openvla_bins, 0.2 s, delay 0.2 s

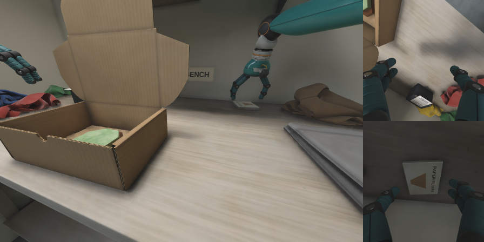R 287 -111 535, 2 78 63, -100 -4 8, 101, tips 0 -59 146, 12 59 147, -12 59 147. L -434 -91 301, 21 76 62, -95 31 -6, 110, tips 0 65 146, 12 -63 146, -12 -62 147. Base. Camera 961, 0 -92 -39

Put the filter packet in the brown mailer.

128 134 131 128 128 128 169 128 132 128 128 123 128 128 123 128 128 128 128 128 128 128 223 128 128 128 128 128 128 128 128 128 128 128 128
